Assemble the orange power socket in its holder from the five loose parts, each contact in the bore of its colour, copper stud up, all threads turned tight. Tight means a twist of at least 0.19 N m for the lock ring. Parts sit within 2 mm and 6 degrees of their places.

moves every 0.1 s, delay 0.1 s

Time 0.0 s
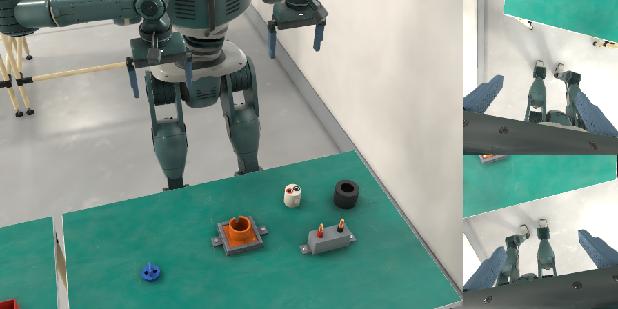C543 R463672490499600500404499472110e389627499 L542673531500600500404500473110e607628567

hold
B505499498
B517496493
B532492486
B544489481
B548488480
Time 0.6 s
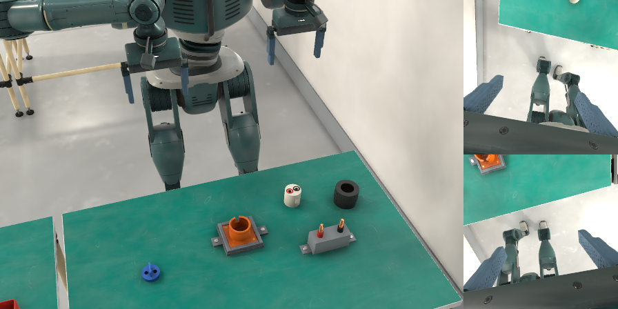C543 R460671481499600500403499475110e387627494 L541673520500600499403499476110e607628557

B545489481
B535491485
B520495491
hold
hold
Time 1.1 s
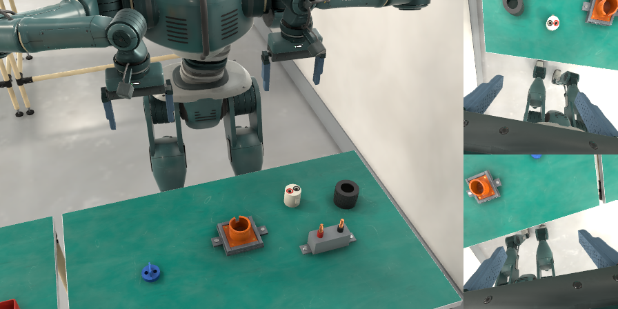C543 R454672462499600501402500480110e382627478 L537673496500600500402500481110e605628527

hold
hold
hold
hold
hold
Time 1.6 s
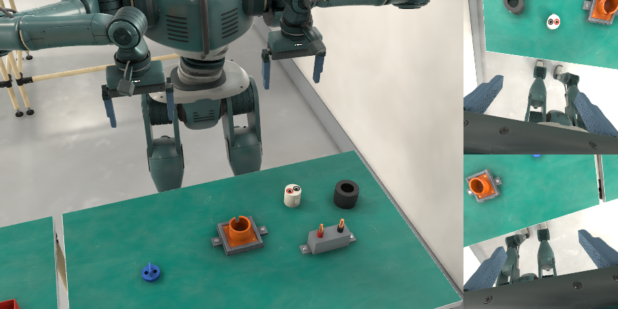C543 R455672463499600500402499480110e382627478 L537673497500600500402500481110e605628527

L500508495500499500460
L501518488500498500460
L502528482500497500460
L502535477500496500460
L502539475500495500500
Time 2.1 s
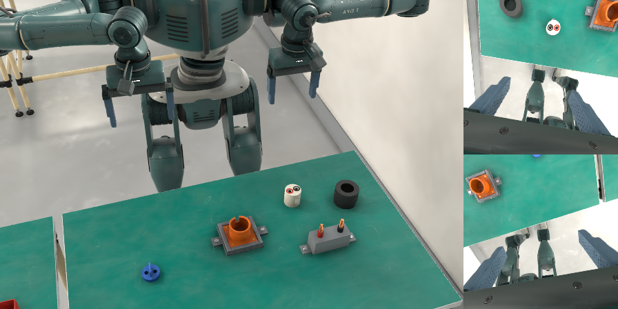C543 R455672463499600500402499480110e382627478 L538685490500600500403500477080e604633524

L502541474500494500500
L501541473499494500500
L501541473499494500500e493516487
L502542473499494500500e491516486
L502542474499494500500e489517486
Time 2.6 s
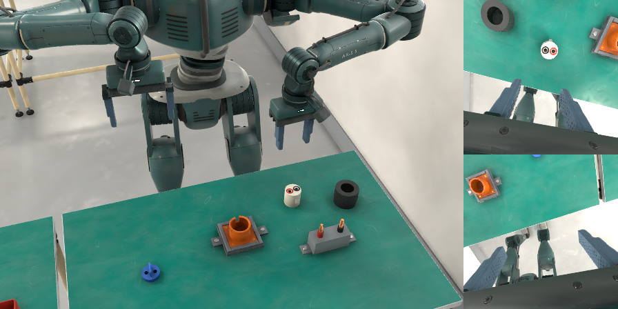C543 R455672463499600500402499480110e382627478 L539708475500600500406500466058e600643516

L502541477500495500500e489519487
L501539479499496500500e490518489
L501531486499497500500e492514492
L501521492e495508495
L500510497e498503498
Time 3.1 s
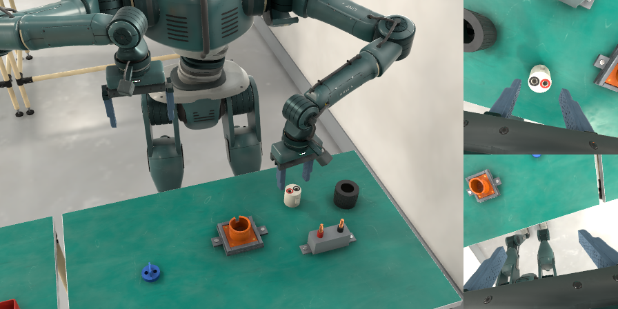C543 R455672463499600500402499480110e382627478 L540726467500600501408500460058e595651511

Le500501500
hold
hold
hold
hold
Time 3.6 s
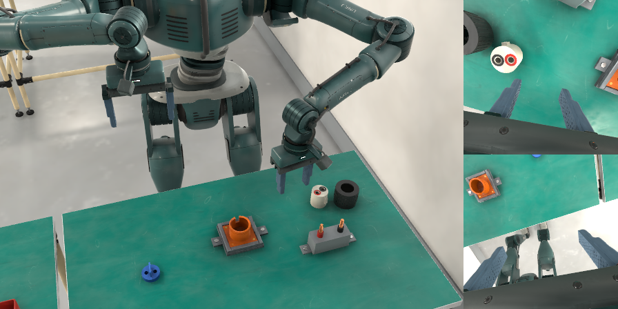C543 R455672463499600500402499480110e382627478 L540727466500600500408500460058e595652511

L501497500500507500500
L502494500500515500500
L506493500500523500500
L510494500500530500500
L511496500500534500500
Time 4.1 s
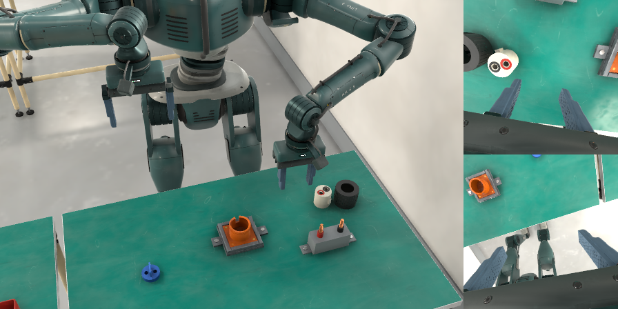C543 R455672463499600500402499480110e382627478 L541725466500600500401500486058e596651512

L511497500500535500500
L511499500500534500500e504496505
L511500500500535500500e504495505
L511501500500535500500e504496505
L511501500500535500500
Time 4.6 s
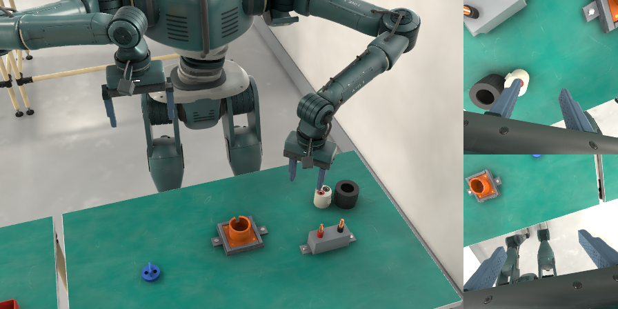C543 R455672463499600500402499480110e382627478 L548724466500600500417500557058e600648516

L511503499500534500500
L511505499500532500500
L508507500500524500500
L505507501500516500500
L502505500500508500500
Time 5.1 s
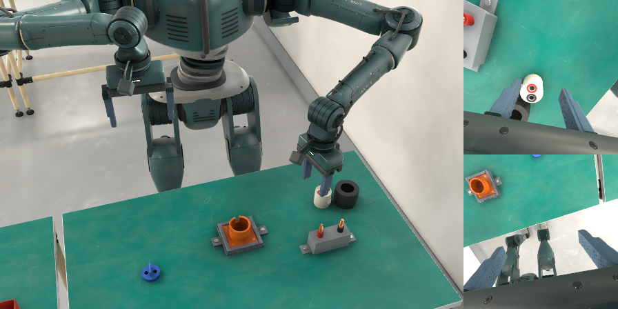C543 R455672463499600500402499480110e382627478 L553727466500600500456500590058e602649518

hold
hold
hold
L502500500500506500500
L504500500500513500500
L506500500500520500500e501495501
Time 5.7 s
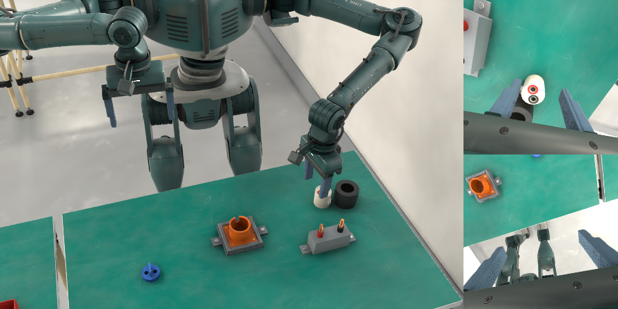C543 R455672463499600500402499480110e382627478 L554727466500600500464500593058e602650519

L507500500500526500500
L508500500500529500500
L507502501500527500500
L506503500500521500500
L504504500500513500500
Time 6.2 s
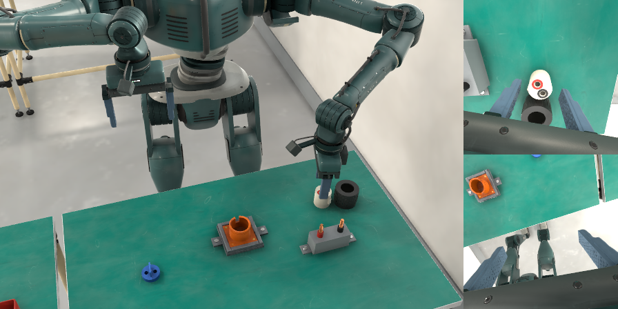C543 R455672463499600500402499480110e382627478 L557727466499600500508500600058e603648520

L502503500500506500500
hold
hold
L500504500
L500508501
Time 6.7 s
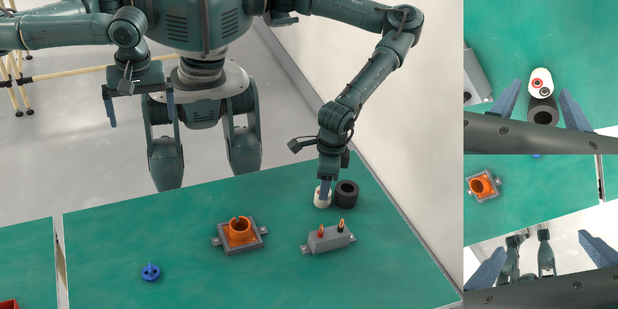C543 R455672463499600500402499480110e382627478 L558728466500600500520500598058e603649521

L500510501
L500508500
L500504500
hold
L500500500
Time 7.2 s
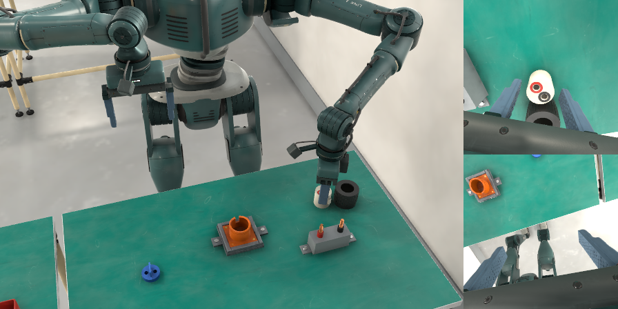C543 R455672463499600500402499480110e382627478 L558732467500600500520500598058e603651520

L500500500500501500471
hold
hold
hold
hold
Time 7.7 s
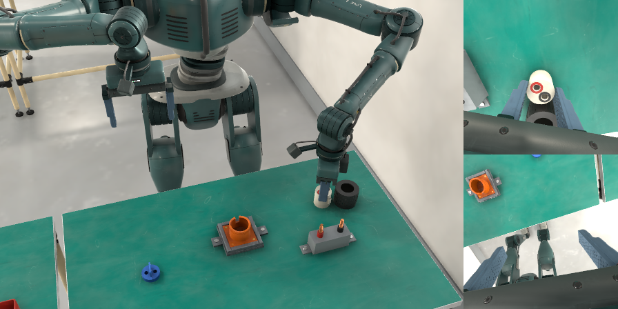C543 R455672463499600500402499480110e382627478 L558732467500600500520500598039e603651520

hold
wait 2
L500491500500496500500
L499480499500491500500
L495472497500481500500e501487500
L491470496500472500500e498487496
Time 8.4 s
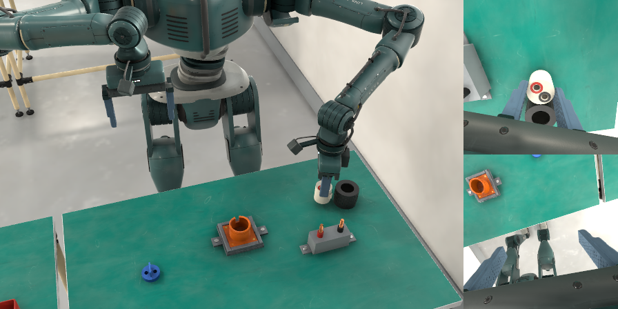C543 R455672463499600500402499480110e382627478 L557725466499600500504500600039e603648520

L485474493500468500500e494489490
L481479490500467500500
L479485489501466500500
L478489489501467500500
L476493488500466500500
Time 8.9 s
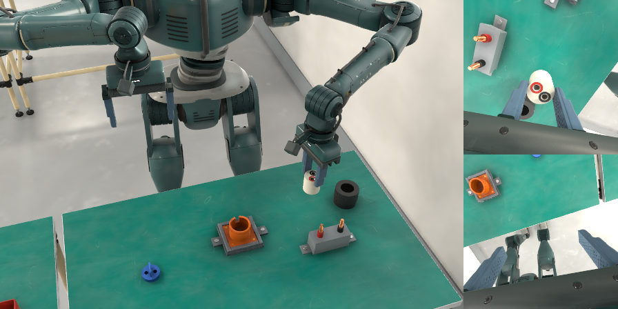C543 R455672463499600500402499480110e382627478 L547714461500600501444499583039e598644513

L477496488499466500500
L477498488500466500500e483499482
L477499488500466500500e482498482
L477500489500466500500e483499485
L478500489500466500500e481500484
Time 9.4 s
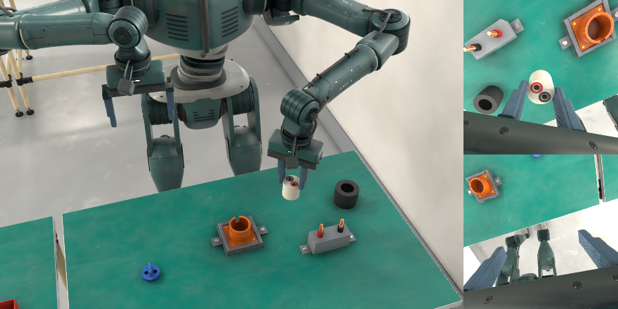C543 R455672463499600500402499480110e382627478 L536713455500600500407500538039e590644505

L478499488500466500500
L477499488499467500500
L476500488500466500500
L476500488500466500500
L474501487500466500500
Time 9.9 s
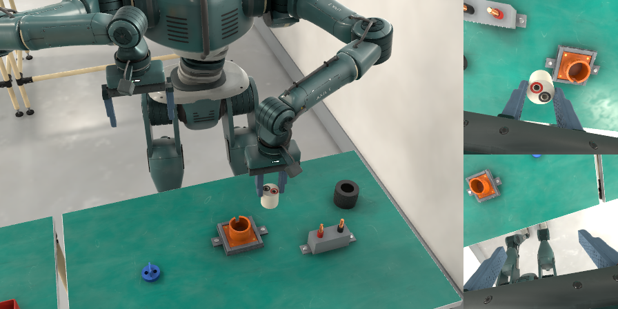C543 R455672463499600500402499480110e382627478 L523713448500600500404500474039e579644497

L473502486499466500500e475500487
L472504486499467500500e472500487
L473506487500470500500
L480510490500477500500
L487510493499485501500
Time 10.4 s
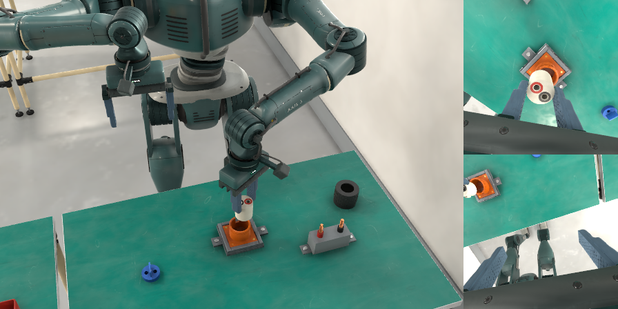C543 R454672463499600500402499480110e382627478 L508716441500600501436501423039e564646489

L494506497499493501500
L499502499500498500500
hold
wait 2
L501501500
L502502500
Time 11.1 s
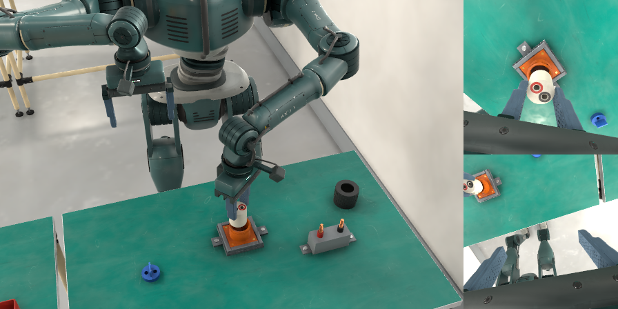C543 R455672463499600500402499480110e382627478 L506718439500600500444500417039e560648488

L503503500
L503503500
L501504500
L500505500
L500505500
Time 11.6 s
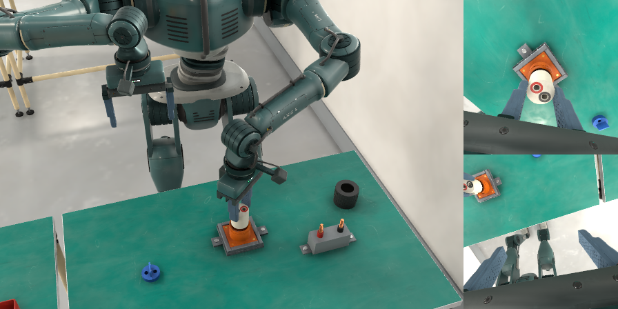C543 R455672463499600500402499480110e382627478 L507720439500600500444500417039e561649488

L500505500
L500505500
L500505500
L500505500
L500505500
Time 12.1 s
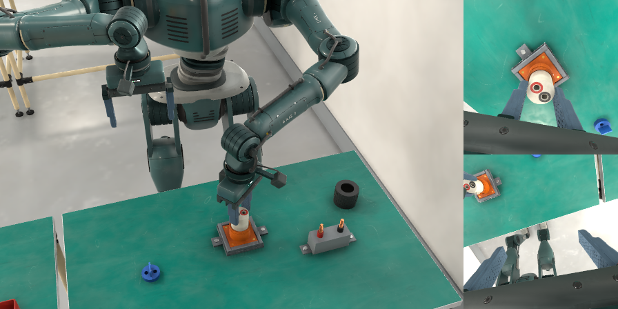C543 R455672463499600500402499480110e382627478 L507723439500600500444500417039e560651488

L500505500
L500504500
L500504500
L500505500
L500505500
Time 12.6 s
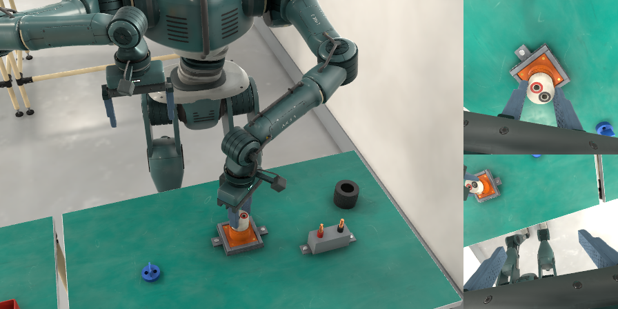C543 R455672463499600500402499480110e382627478 L507726439500600500444500417039e560652488

L500505500
L500505500
L500505500
L500505499
L500504499
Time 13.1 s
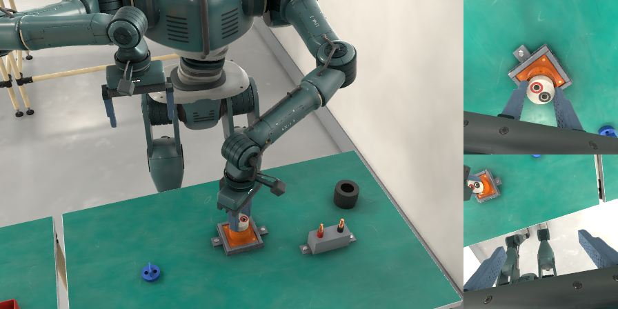C543 R455672463499600500402499480110e382627478 L507729439500600500444500417039e559654488

L500503500
hold
hold
L500500500
hold
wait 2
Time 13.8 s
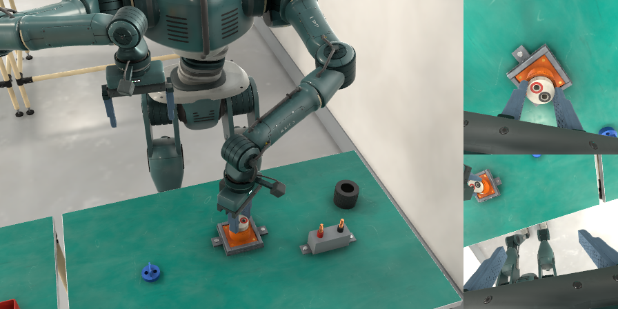C543 R455672463499600500402499480110e382627478 L507729439500600500444500417039e559655488

L500500500500500500513
hold
hold
hold
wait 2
L500491500500501500500
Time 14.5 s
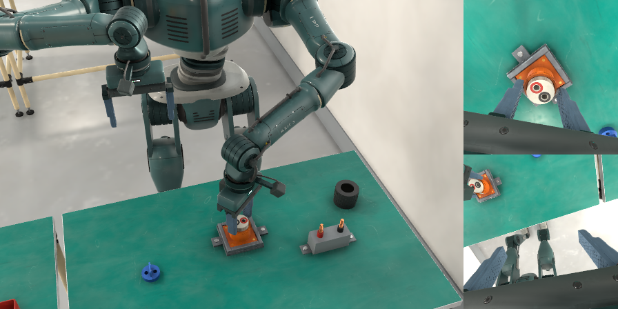C543 R455672463499600500402499480110e382627478 L507729439500600500444500417052e559655488

L503481501500504500500
L514473500500514500500
L525471499500524500474
L535478497500530500500
L540488497500532500500e526492511
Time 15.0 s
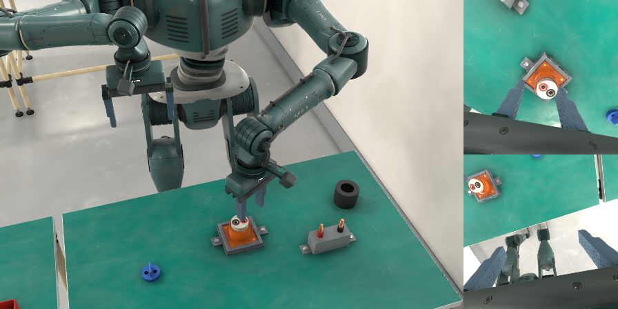C543 R455672463499600500402499480110e382627478 L515717439500600499424500435043e565649490

L540494497500533500500e523493510
L539498497500533500500e520497510
L539499497501533500500e518500510
L540500497500533500500e519500512
L540502497500533500500e518500513
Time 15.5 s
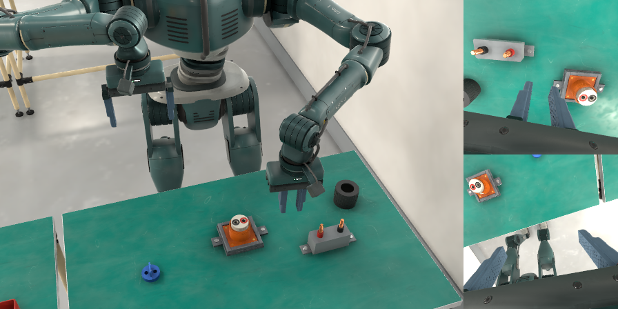C543 R455672463499600500402499480110e382628478 L537715437500600500400500493026e578646496

L541502497500533500500
L542504497500532500500
L542507497500530500500
L531510497499522500500
L519512498499513500500
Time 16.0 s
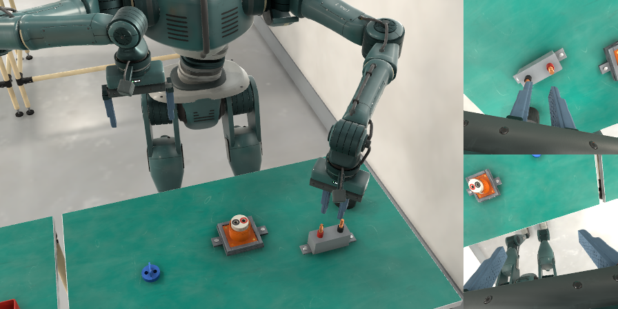C543 R455672463499600500402499480110e382627478 L561718435499600500414499552026e588649503

L508508499500506499500
L502502500
hold
hold
L503507500
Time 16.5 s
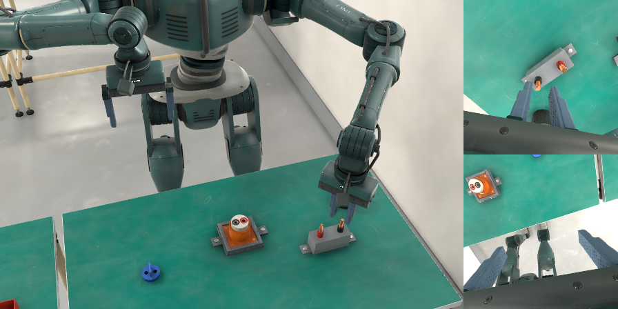C543 R455672463499600500402499480110e382627478 L563720435500600500417500556026e588650504

L505515501
L504518502
L501517501
L499510500
hold
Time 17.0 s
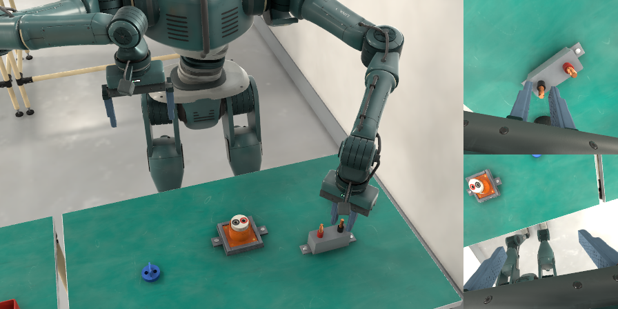C543 R455672463499600500402499480110e382627478 L564728436500600500417500556026e588653504

hold
L500500500500500500474
hold
hold
hold
hold
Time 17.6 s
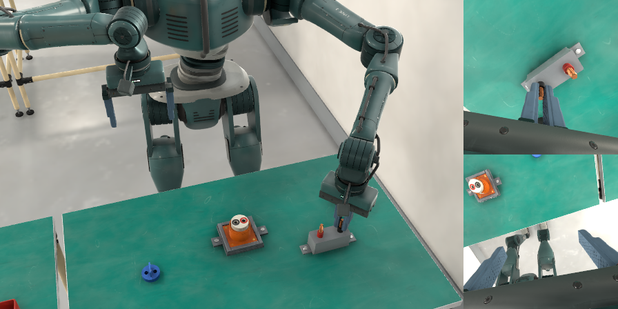C543 R455672463499600500402499480110e382627478 L564728436500600500417500556006e588654504

hold
hold
hold
L500491500
L500482500e503488501
L500477500
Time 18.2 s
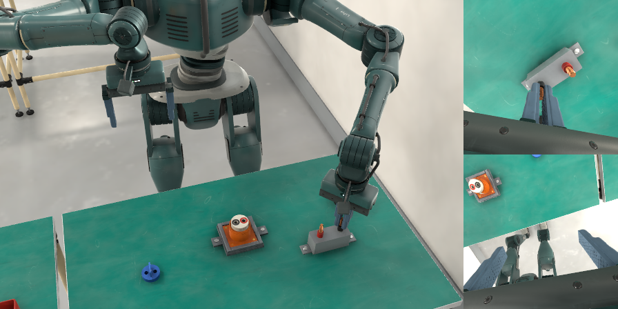C543 R455672463499600500402499480110e382627478 L564724436500600500417500556006e588651504

L499476500
L496469500500503500500
L489464501500507500500
L473468502500511500500
Re501500500 L458477503501514500500e487487490
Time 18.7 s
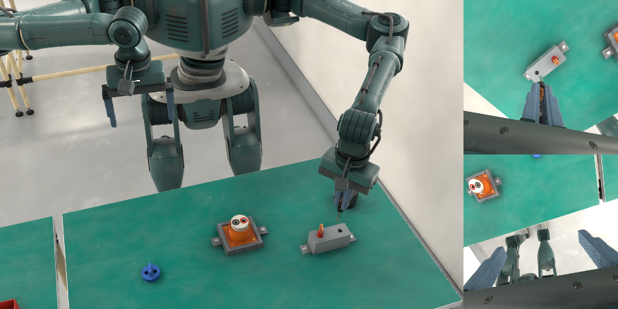C543 R455672463499600500402499480110e382627478 L561709436500600499422500562006e589645504

L452488503501515500500e483491487
L449494502500517500500e479497484
L448498502500517500500e477498485
L448500503500517500500
L449501503500517500500
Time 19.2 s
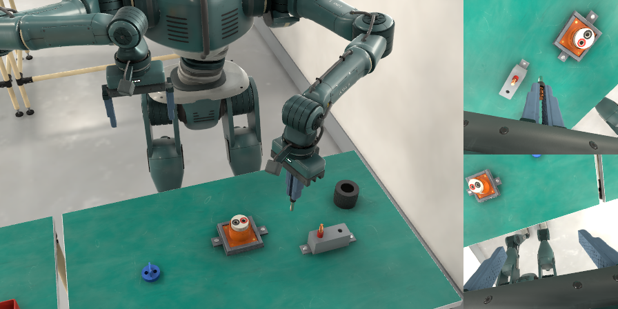C543 R454672463499600500402499480110e382628478 L530704437500600500447500585006e576641495

L449503503500516501500
L452510503500515501500
L457515502500513500500e470507488
L471518501500509500500e478506492
L486517500499505500500
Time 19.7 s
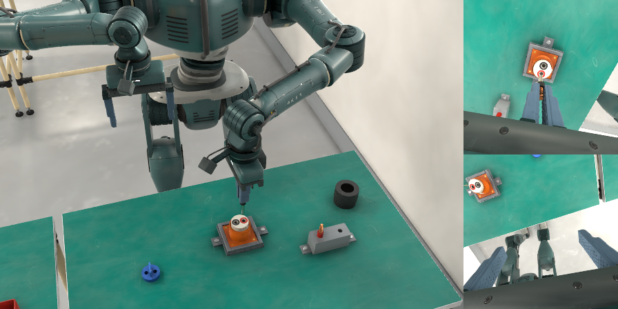C543 R455672463499600500402499480110e382627478 L507709439500600501470499595006e562644489

L496511501
hold
hold
L500500500
hold
L500502499
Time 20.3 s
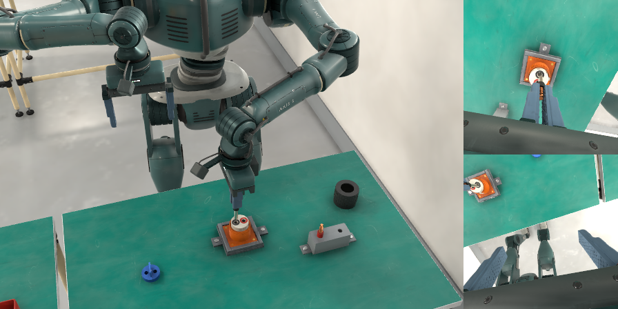C543 R455672463499600500402499480110e382627478 L505713439500600500473500596006e560646488

L499503498
L499504499
L500505500
L500505500
L500505499
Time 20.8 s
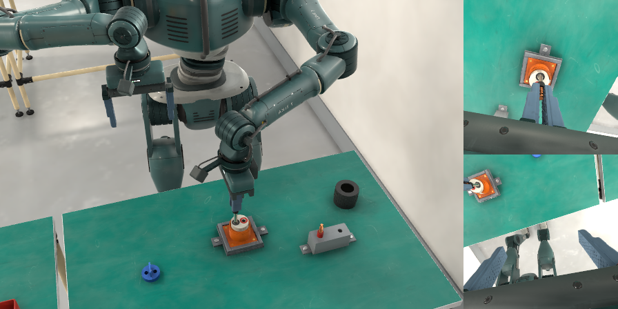C543 R455672463499600500402499480110e382627478 L505715438500600500473500596006e559647488

L500505500
L500505500
L500505500
L500505500
L500505500
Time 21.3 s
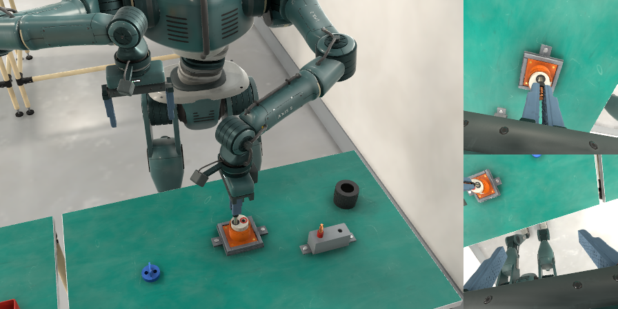C543 R455672463499600500402499480110e382627478 L505718438500600500473500596006e559649488

L500505500
L500505500
L500505500
L500505500
L500505500
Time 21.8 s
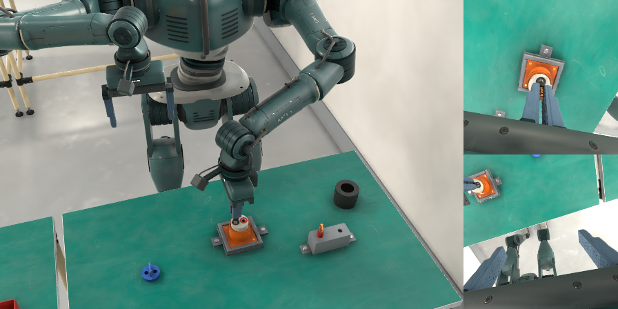C543 R455672463499600500402499480110e382627478 L505721438500600500473500596006e558651488

L500505500
L500505500
L500505500
L500505500
hold
